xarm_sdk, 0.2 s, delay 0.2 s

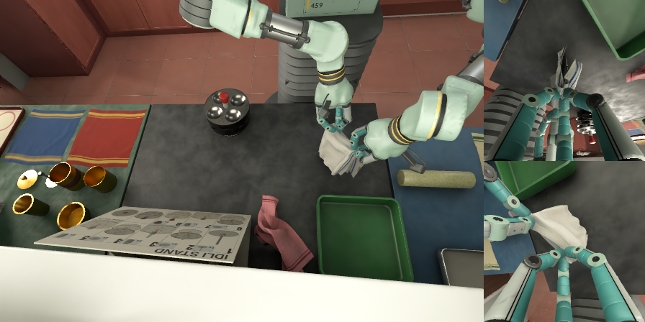R 479 13 137, 29 25 -92, -69 -62 -38, 0, tips 0 -8 148, 10 4 148, -5 1 145. L 559 62 145, -23 -24 -94, 95 -28 -16, 3, tips 0 6 147, 7 -8 147, -10 -6 148. Base. Camera 894 -147 751, -43 -14 -89, -9 99 -12
right.set_servo_cartesian([479.4, 12.7, 136.7, -157.6, -0.3, -48.3])
right.set_gripper_position(0)
right.move_thumb(0.0, -7.6, 147.7)
right.move_index(9.8, 3.5, 147.5)
right.move_middle(-5.4, 1.0, 144.6)
left.set_servo_cartesian([559.0, 61.7, 145.0, -170.4, 16.7, 76.6])
left.set_gripper_position(17)
left.move_thumb(0.0, 5.6, 147.1)
left.move_index(7.0, -8.1, 147.5)
left.move_middle(-10.0, -6.3, 148.2)
base.move(0.0, 0.0, 0.0)

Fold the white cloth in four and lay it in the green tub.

right.set_servo_cartesian([525.1, 11.9, 158.9, -159.9, 0.8, -26.8])
right.set_gripper_position(139)
right.move_thumb(0.0, 16.6, 132.7)
right.move_index(-19.0, -11.4, 125.5)
right.move_middle(17.5, -10.1, 126.7)
left.set_servo_cartesian([581.9, 91.2, 163.2, -170.0, 16.2, 100.8])
left.set_gripper_position(161)
left.move_thumb(0.0, -16.5, 132.3)
left.move_index(-20.1, 12.1, 124.7)
left.move_middle(21.5, 12.0, 124.4)
base.move(0.0, -0.2, 0.0)
